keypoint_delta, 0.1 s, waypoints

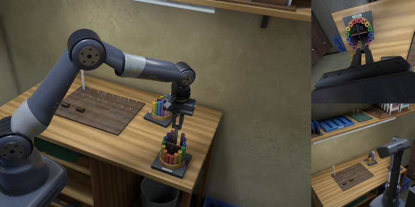R 116 666 859, 0 100 1, -95 0 31, 14. Base. Camera 831, 3 55 83, 100 -5 0

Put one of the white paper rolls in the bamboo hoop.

R500506501495499501504499498 B500501500
